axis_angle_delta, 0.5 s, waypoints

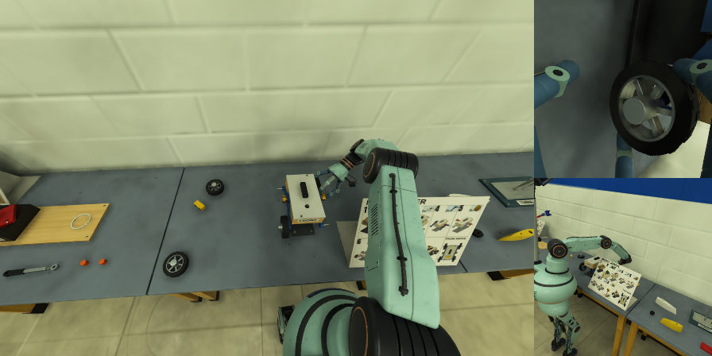R 523 -87 56, -35 68 -65, 34 73 59, 93, tips 0 -52 147, 48 29 147, -47 29 147. Base. Camera 43 205 767, 62 -4 -78, -7 -100 0

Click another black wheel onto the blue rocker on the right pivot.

position: 0.1 0.2 0.1; rotation: 0.09 -0.15 -0.98 0.4; gripper: 8.9; thumb: 0.0 -1.3 0.0; index: -1.8 0.9 -0.1; middle: 1.2 0.8 0.0
base: 0.0 0.0 0.0
